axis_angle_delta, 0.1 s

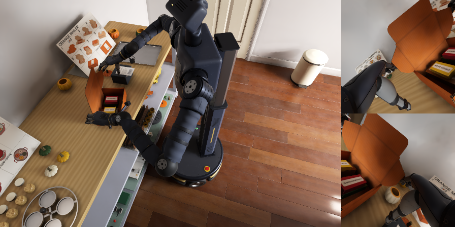R 522 -264 985, 41 10 -91, 88 20 42, 96, tips 15 -12 123, 19 107 124, 4 106 126, -13 107 121, -28 104 102. L 566 115 985, 38 -20 -90, -81 40 -43, 96, tips 15 12 123, 20 -106 124, 4 -107 125, -12 -107 122, -28 -104 102. Base. Camera 250 818 1951, -6 -59 -81, -99 14 -3

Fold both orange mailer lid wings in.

right position: -1.0 1.1 -0.2; rotation: 0.75 0.12 0.65 2.7; thumb: 0.0 0.1 0.0; index: 0.5 0.1 0.0; middle: 0.0 0.0 0.0; ring: 0.0 0.0 0.0; little: 0.0 0.1 -0.1
left position: -1.2 -0.8 -0.4; rotation: -0.62 0.45 -0.65 2.4; thumb: 0.0 0.0 0.0; index: 0.5 -0.1 -0.1; middle: 0.0 0.0 0.0; little: 0.0 0.0 0.0
base: 0.0 0.0 0.0
